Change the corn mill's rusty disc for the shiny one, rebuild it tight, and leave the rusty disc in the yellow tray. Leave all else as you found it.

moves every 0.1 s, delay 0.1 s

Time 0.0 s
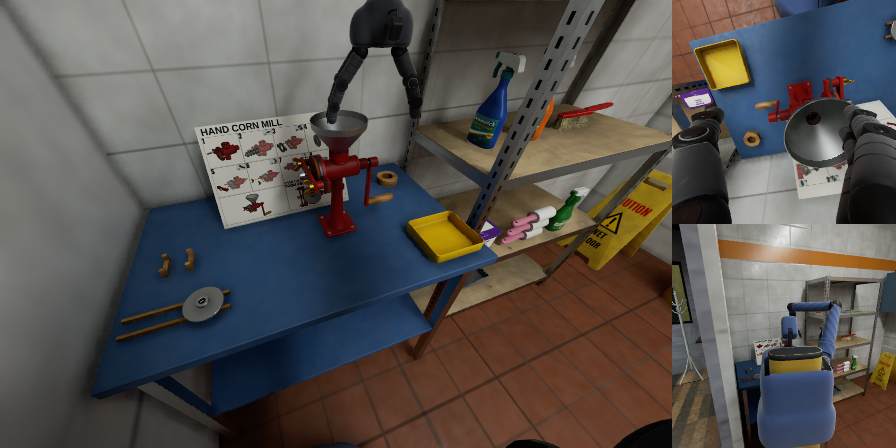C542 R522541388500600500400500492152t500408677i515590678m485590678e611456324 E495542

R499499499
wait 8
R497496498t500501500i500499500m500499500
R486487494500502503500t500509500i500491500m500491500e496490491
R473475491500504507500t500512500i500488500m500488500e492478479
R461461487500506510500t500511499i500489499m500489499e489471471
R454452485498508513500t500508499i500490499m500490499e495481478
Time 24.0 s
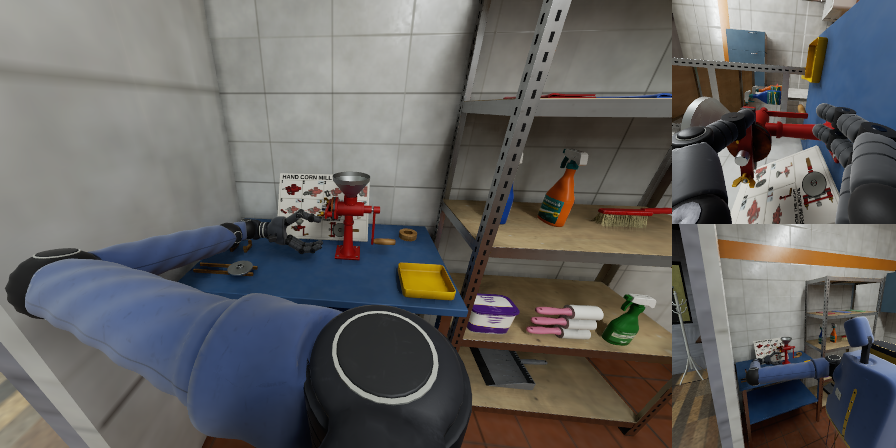C525 R484603450600500491500600500080t500450677i515552678m485552678e382568334 E425525

R503480515
R503488521t500496500
R503500522t500496500
R502508519t500498500
R502507511
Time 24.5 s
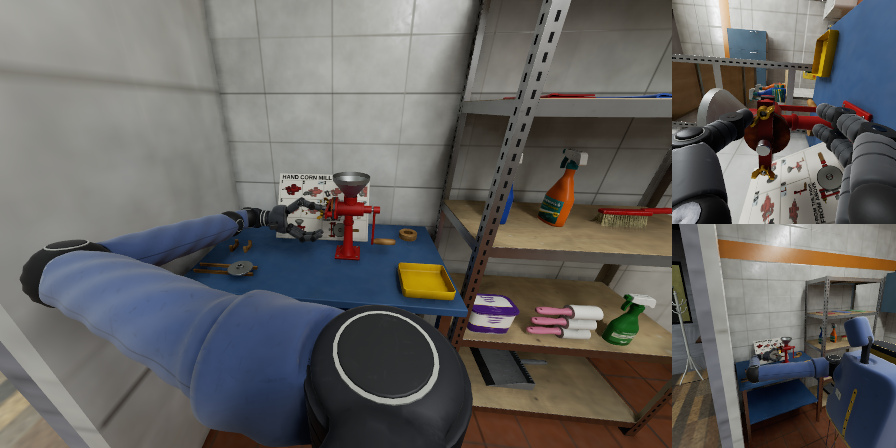C525 R485596459600500491500600500083t500446677i515552678m485552678e386568342 E425525

hold
hold
hold
R504492495t500504500i500496500m500496500
R508485490t500511492i500488490m500488490
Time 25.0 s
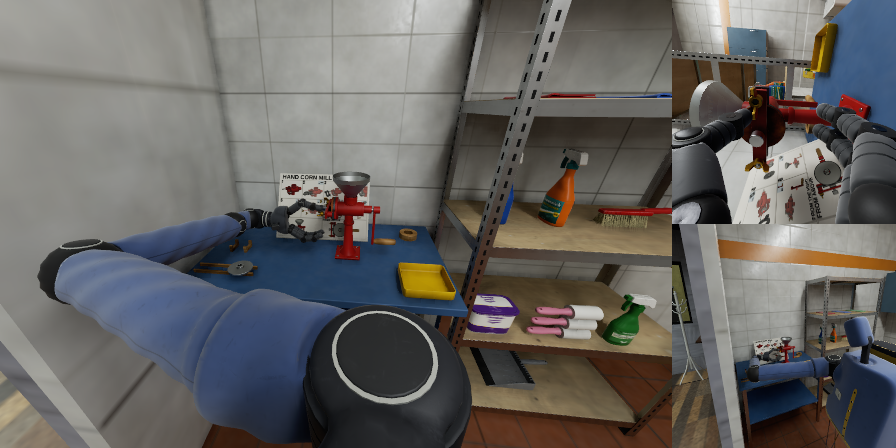C525 R485598461600500491500600500084t500446677i515552678m485552678e386569343 E425525

R510481487t500512491
R509481487t500511487i500487484m500487484
R509482488t500512487i500489489m500489489
R508484489t500509491i500489493m500489493
R506489493t500506496i500490498m500490498
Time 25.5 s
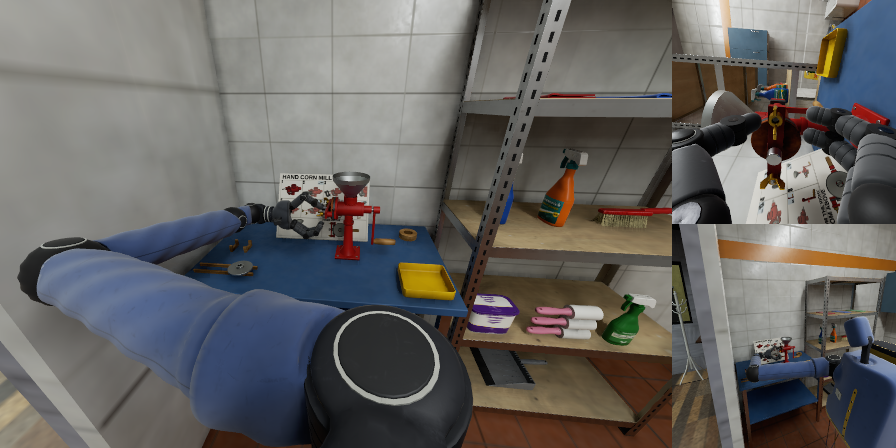C525 R489589455600500491500600500045t500465661i515533661m485533661e383565337 E425525

Rt500496501i500494499m500494499
Rt500496500i500495500m500495500
Rt500500499i500495500m500495500
Rt500504499i500495500m500495500
Ri500495500m500495500
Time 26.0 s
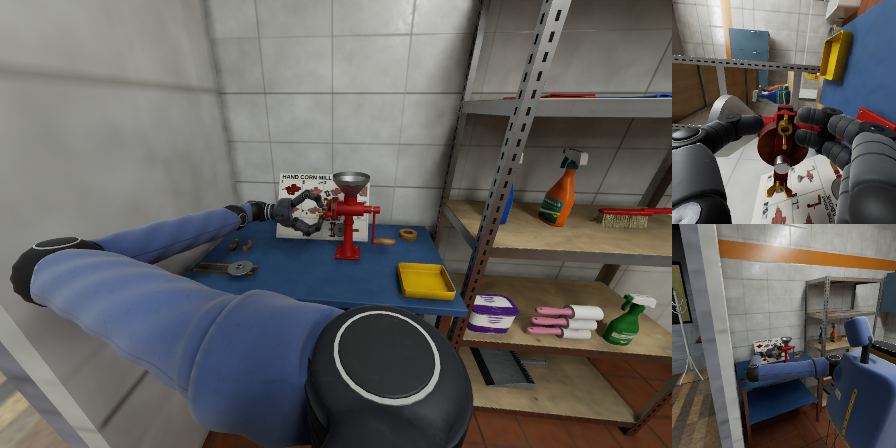C525 R490587454600500491500600500035t500465659i515523660m485523660e383565337 E425525

Ri500495500m500495500
Rt500507500i500495500m500495500
Rt500507500i500495500m500495500
Rt500507500i500495500m500495500
Rt500506500i500495500m500498500
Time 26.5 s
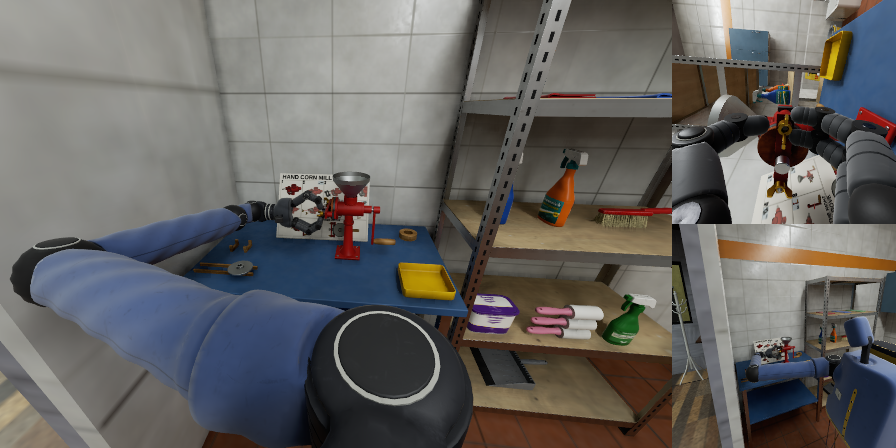C525 R490587454600500491500600500020t500474659i515516660m485516660e383565337 E425525

Rt500506500i500495500m500501500
Rt500506500i500495500
Rt500505500i500495500
Rt500505500i500496500
Rt500505500
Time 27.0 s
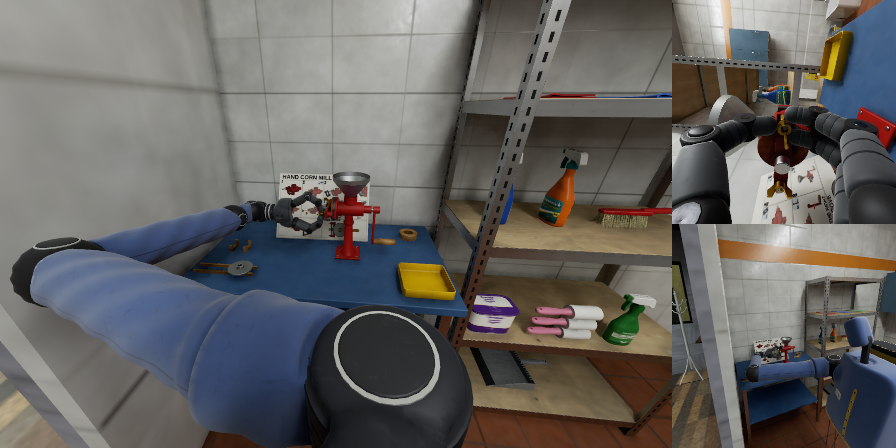C525 R490587454600500491500600500009t500482659i515509660m485517661e383565337 E425525

Rt500501499i500499499m500498499
Rt500501498i500498498m500496498
Rt500503497i500497498m500495498
hold
Rt500504498
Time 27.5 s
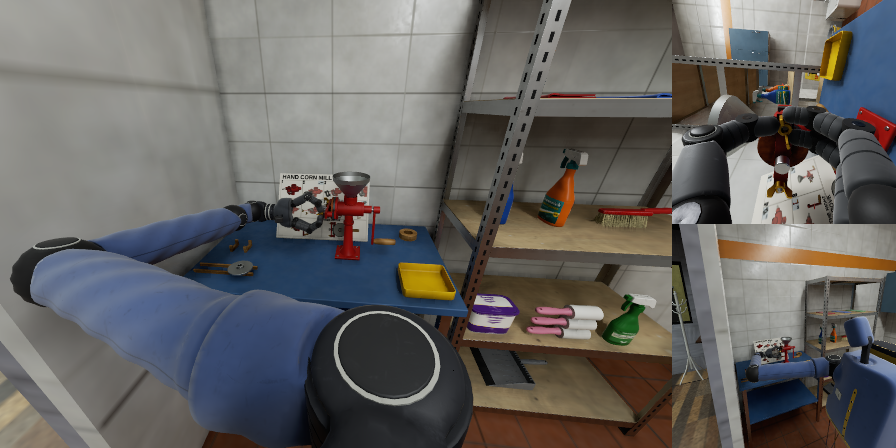C525 R490587454600500491500600500006t500483658i515507660m485516660e383565337 E425525

Ri500497499
hold
Rm500496498
hold
hold
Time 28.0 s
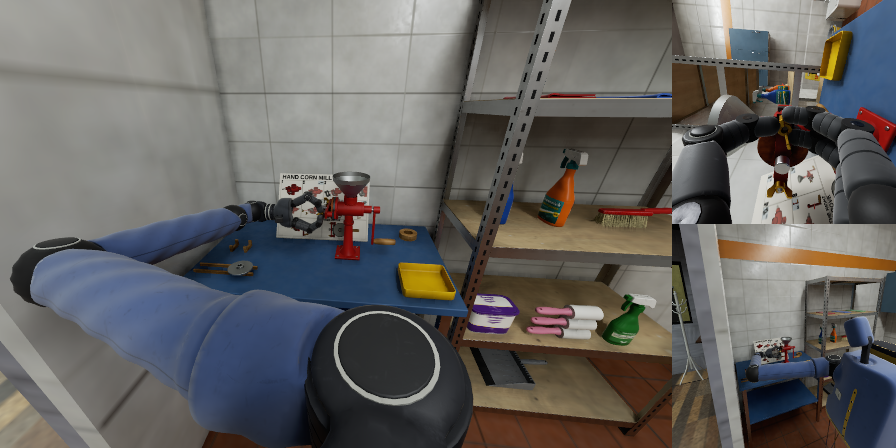C525 R490587454600500491500600500005t500484658i515507660m485516660e383565337 E425525

R494498499
R485498500
R473499501500500501500
R465501502501500503500
R465506503502501510500
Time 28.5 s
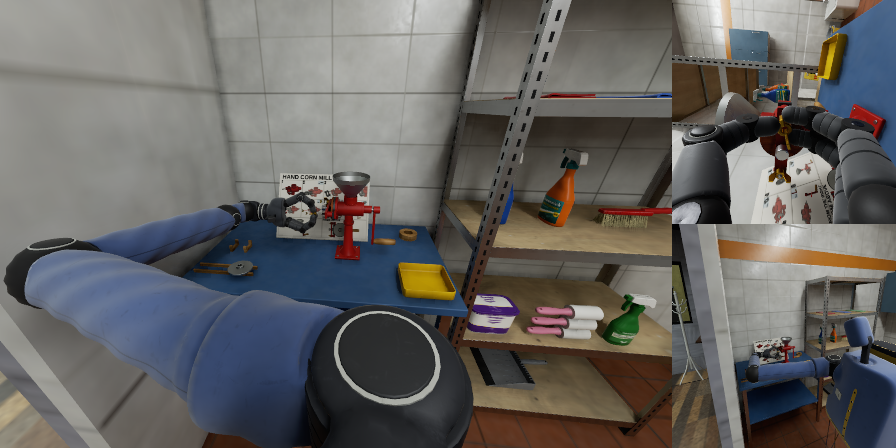C525 R482588455600501491499600500005t500484658i515507660m485516660e383564336 E425525

R470511504504502518500e508439514
R477514504505503522500e515427520
R482515503505503523500e521424522
R487516503504503525500e527423524
R489517502505503527500e534426526
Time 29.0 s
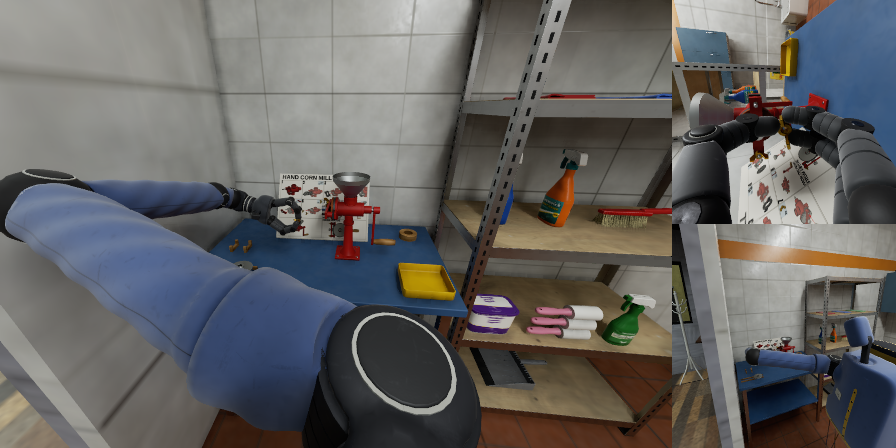C525 R467598457592537489463593508005t500484658i515507660m485516660e390528342 E425525

R492519501505503528500e538430526
R495520501506503530500e544431526
R498521500506503531500e550433527
R500521500506503530500
R501521499506503530500
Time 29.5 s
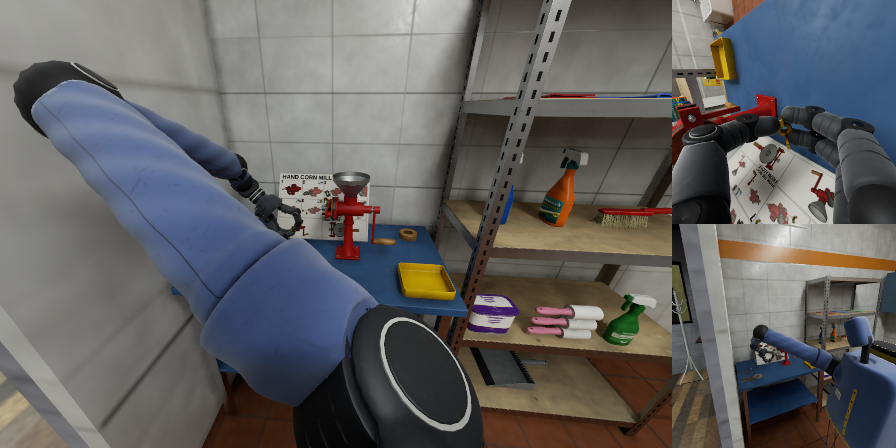C525 R463610458562578491424562519005t500484658i515507660m485516660e411493352 E425525

R502521499506503530500
R503521499505503530500
R504522499505503529500
R504523499505503527500
R503524499505502522500
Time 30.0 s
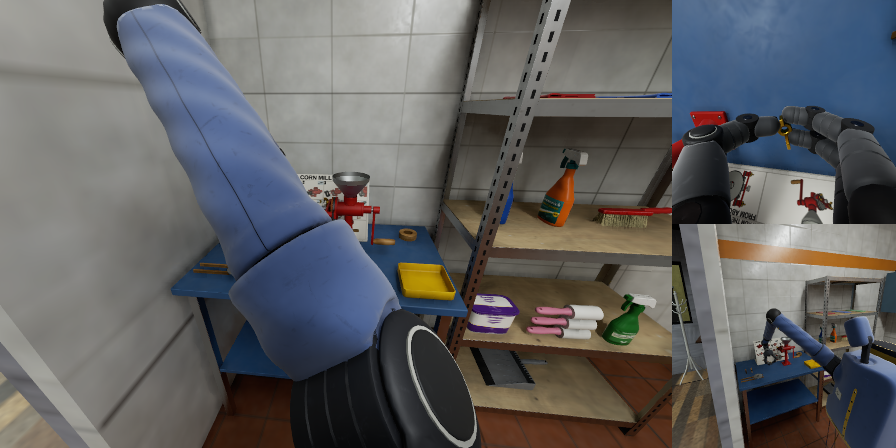C525 R462624459515599497405516528005t500484658i515507660m485516660e441472365 E425525

R503524498504502516500
R502525498502501509500
R502522499
R502513499
hold
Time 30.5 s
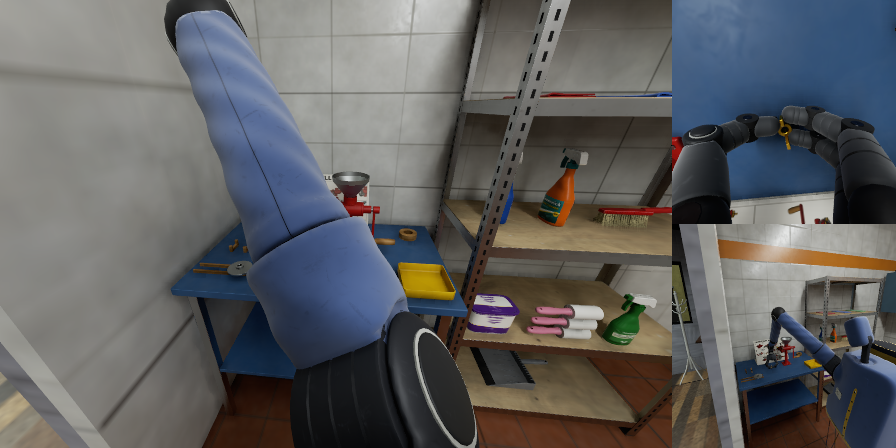C526 R462636458500600500404500530005t500484658i515507660m485516660e449473373 E425525

hold
hold
R501499499
R501502499
R500504499
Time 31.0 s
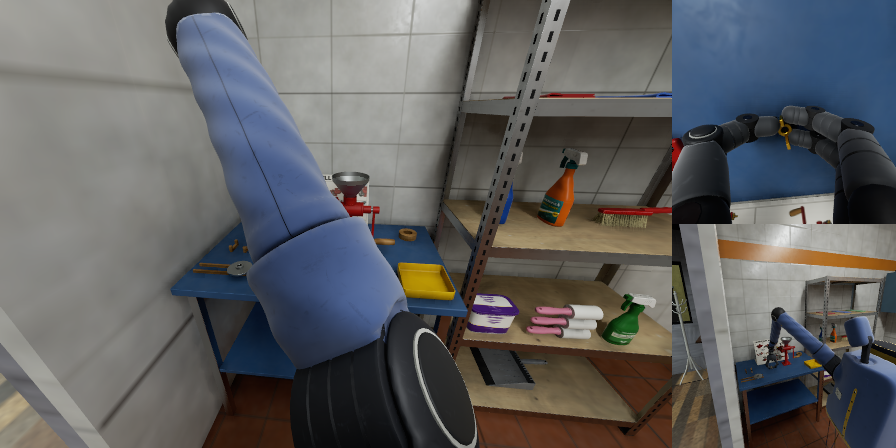C525 R462636459500600500404500530005t500484658i515507660m485516660e449473373 E425525

R500504499
R501503499
R501503498
R501498498
hold
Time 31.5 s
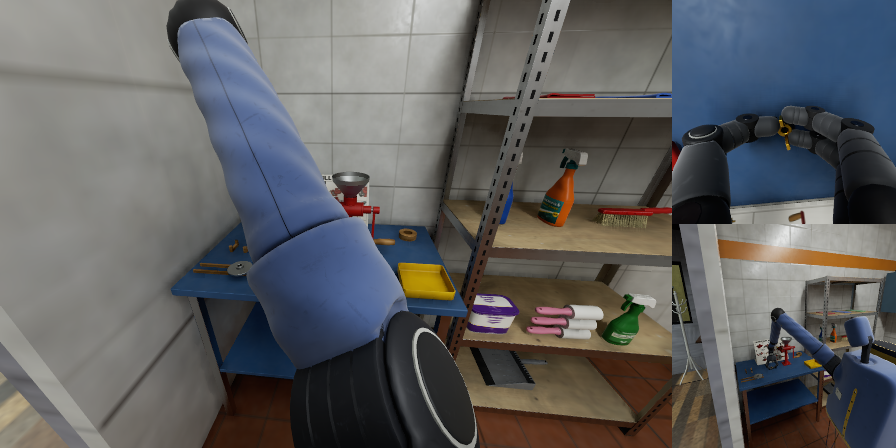C525 R462637459500600500404500530005t500484658i515506659m485515659e449474374 E425525

hold
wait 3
Rt500502499i500499499m500498499
R500498498t500499500i500499500m500499500
R500497498t500498500i500502500m500502500
Rt500497500i500503500m500503500
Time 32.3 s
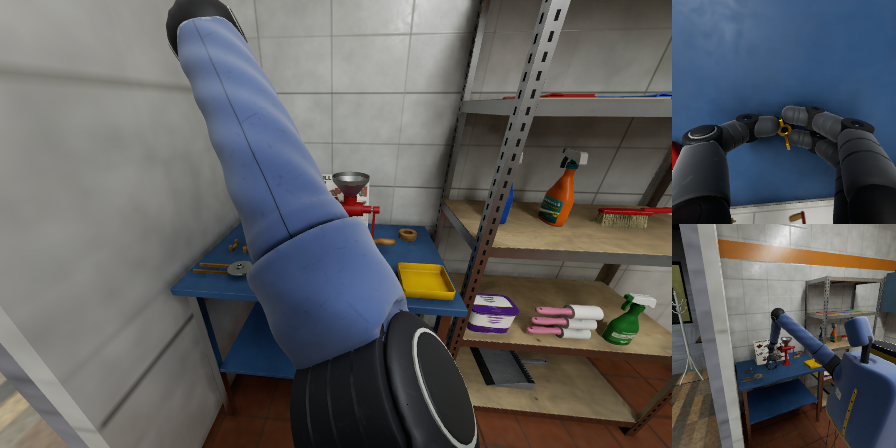C525 R462637458500600500404500530006t500482658i515507660m485516660e449474373 E425525

R501497499t500497500i500505500m500504500
Rt500493500i500512500m500508500
Rt500496500i500513500m500505500
Rm500502500
hold
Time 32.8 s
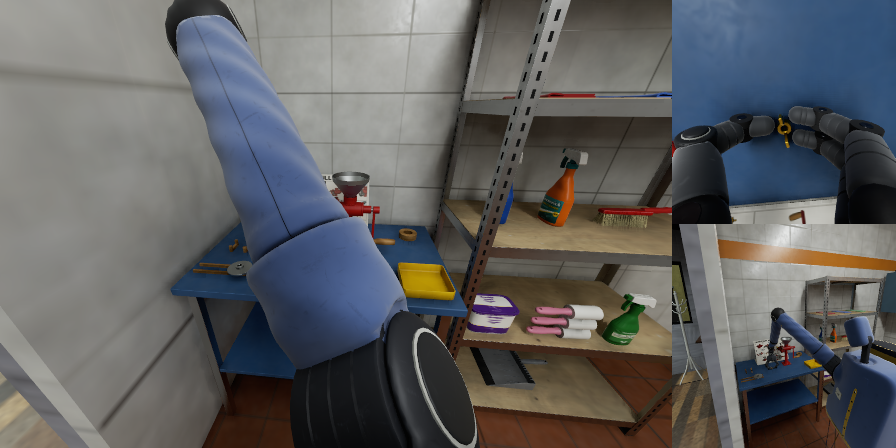C525 R462637458500600500404500530021t500476658i515517660m485523660e449474373 E425525

R500493499
R500481499500500499500
R500472501499499495500t500494500i500506500m500506500
R500472505498498488500t500487503i500515504m500514504
R500478509496498481500t500484510i500522516m500522516
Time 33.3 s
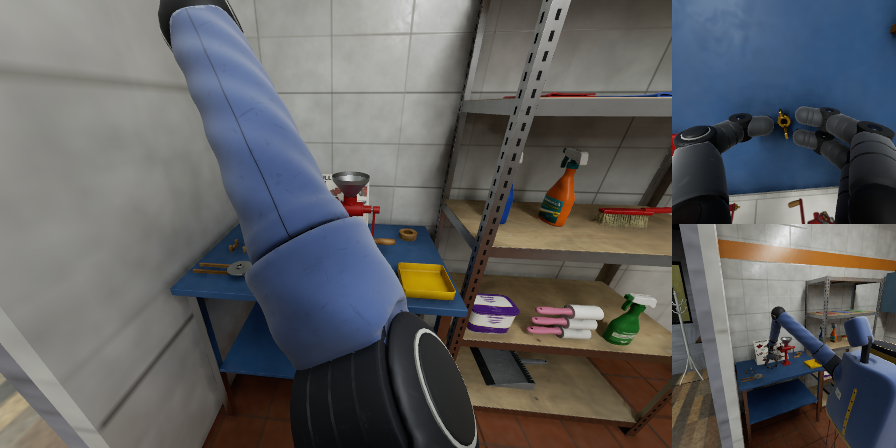C525 R462629459505600499404505529029t500473658i515525660m485525660e444472368 E425525

R498483513495497476500t500477518i500523517m500523517
R499486514495497473500i500516512m500516512
R499487513495497472500t500489508i500508505m500508505
R500486513495497473500t500495502
R500487513495497473500
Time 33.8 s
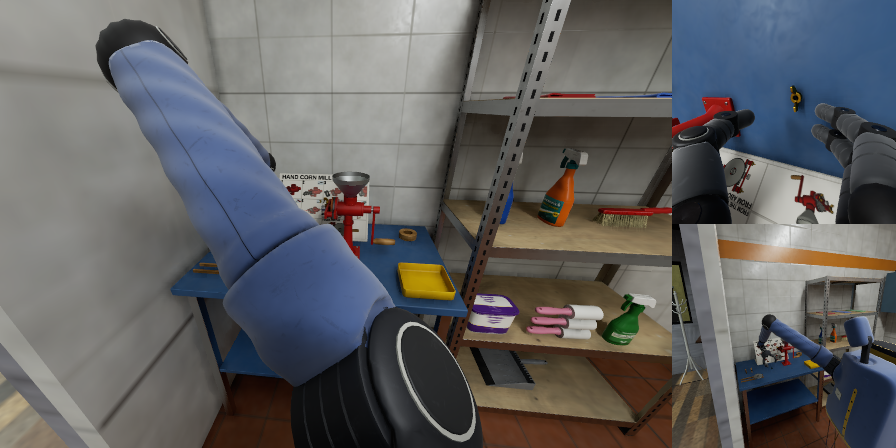C525 R463622465543590493413544523080t500448677i515551678m485551678e424487363 E425525

R501487513495497472500t500499499
R502487512495497472500
R505486512495497472500
R508485512495497472500
R511483512495497472500
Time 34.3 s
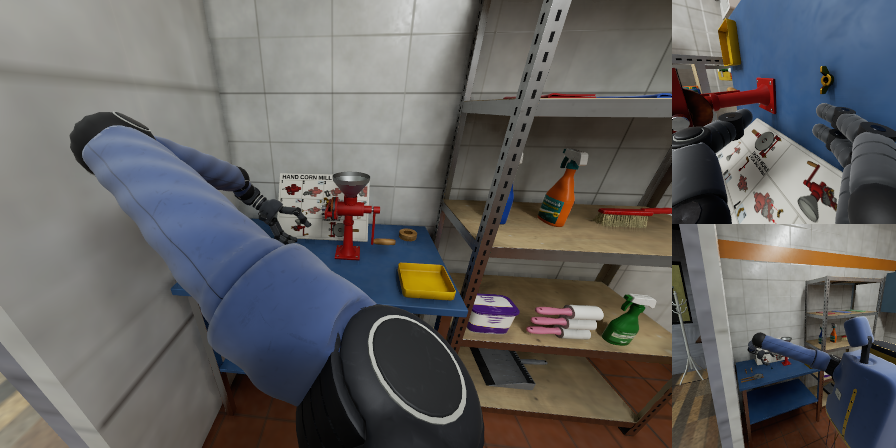C525 R465613473583554488447584512083t500446676i515552679m485552679e401527361 E425525

R515481512495497473500
R519480511495497475500e489580499
R522480509496497477500
R523481506496498479500
R524485504497498484500
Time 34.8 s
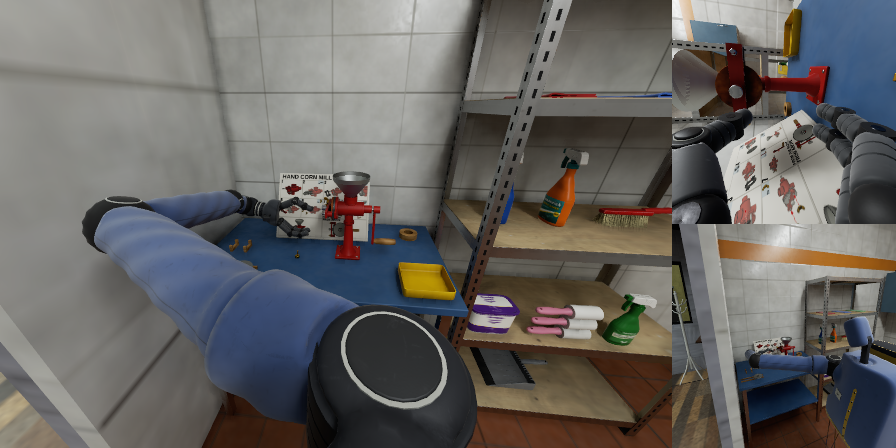C526 R474602479599513490487599503083t500446676i515552679m485552679e395563359 E425525

R521490502498498490500
R513494500
hold
R502498499500500499500
hold
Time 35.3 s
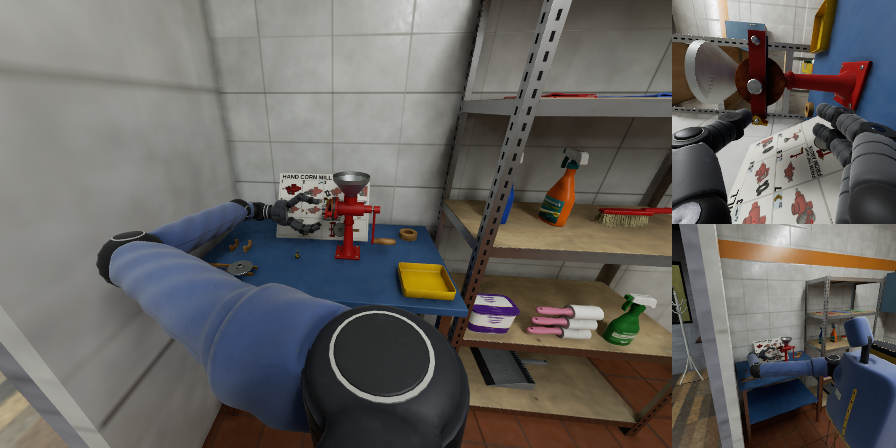C525 R481599480600501491499600500083t500446676i515552679m485552679e395573359 E425525

R503499499
R509498498
R515498498
R518499498
R516497500
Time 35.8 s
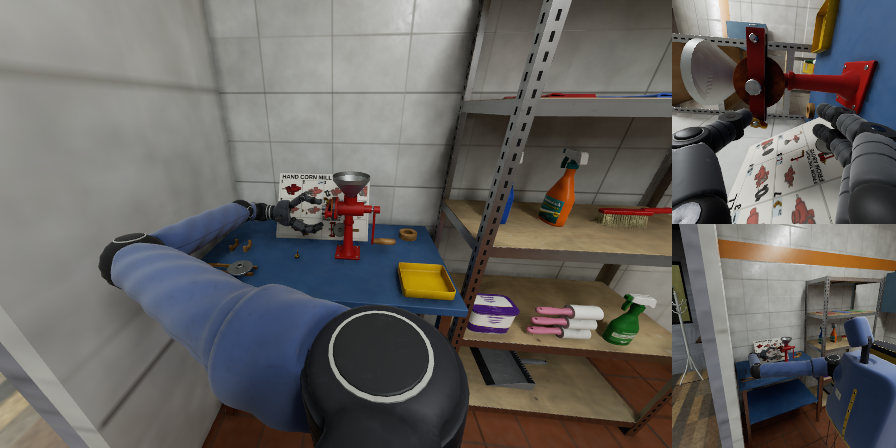C525 R485599480600500491500600500083t500446676i515552679m485552679e396574359 E425525

R510490506
R504484512
R503488519
R503498522
R503510521
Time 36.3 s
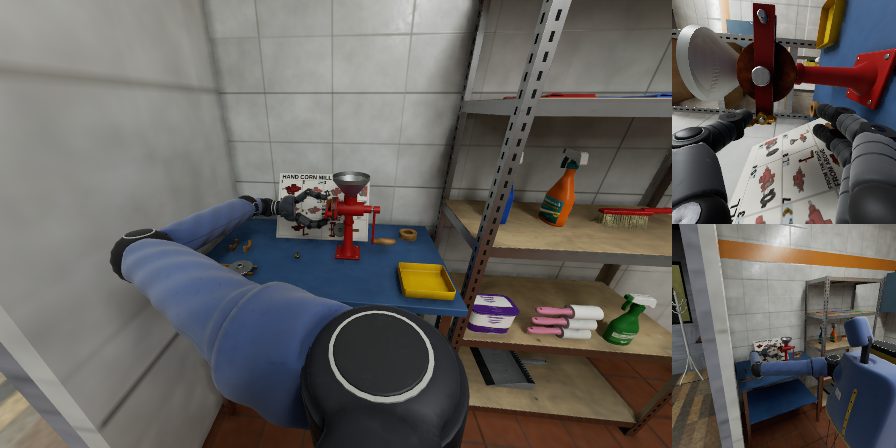C525 R488595485600501491499600500083t500447676i515552679m485552679e399573364 E425525

R502518514
R501521504t500502500
R500521493
R499516483
R498509477t500504500
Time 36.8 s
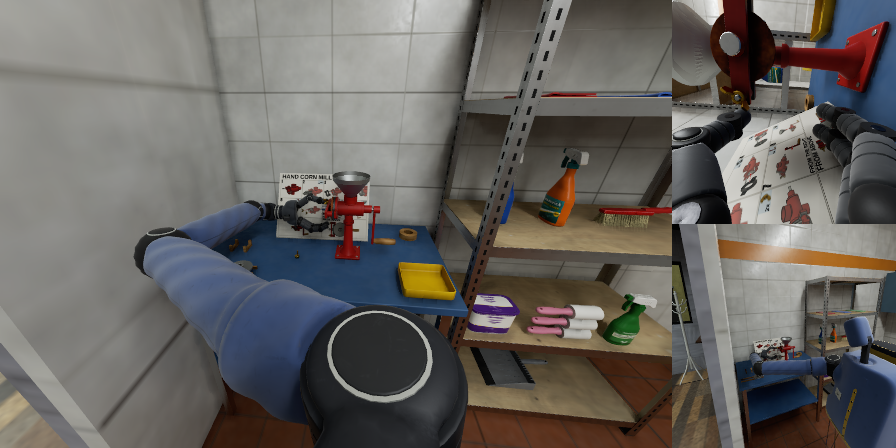C526 R489604490600500491500600500085t500444676i515552679m485552679e403576369 E425525

R498499475
R498489476
R500480483
R500475492
R501474503t500498501
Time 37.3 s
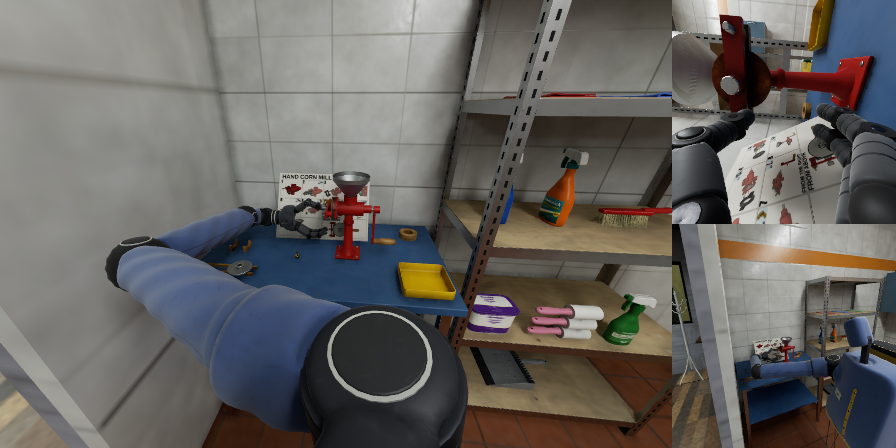C525 R488602479600500492500600499079t500450676i515552679m485552679e396575359 E425525

R502478512t500496501
R503487520
R503496524t500496500
R503507522t500497500
R503515516
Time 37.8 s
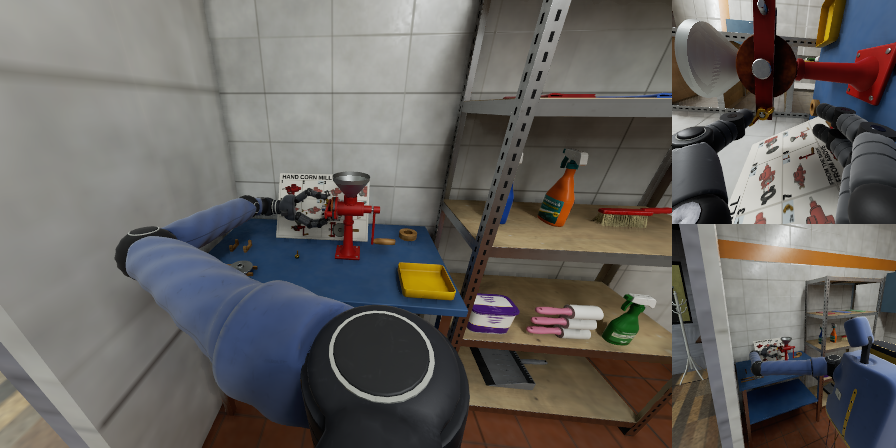C525 R488596488600501491499600500084t500446677i515552679m485552679e402573368 E425525

R501521506
R500522496t500502499
R499518485
R499511478t500503499
R498501475t500504500
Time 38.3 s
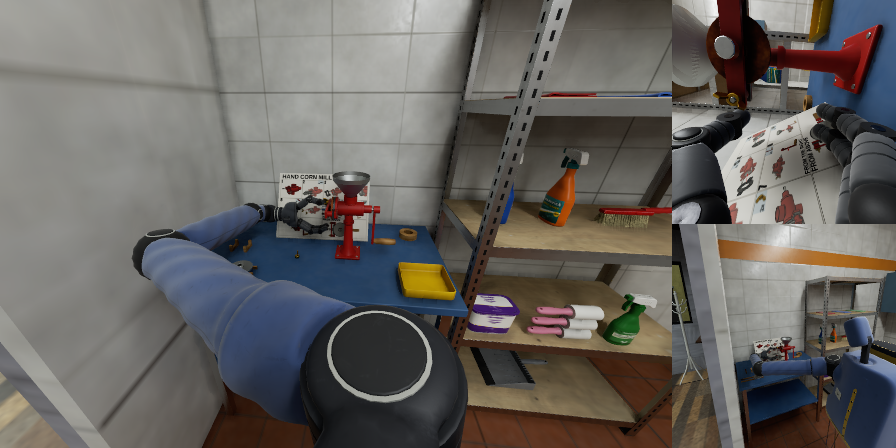C526 R488607488600500491500600500086t500444676i515552679m485552679e401577366 E425525

R498491475
R499481481t500502500
R500475490
R501474501
R502477510t500497500
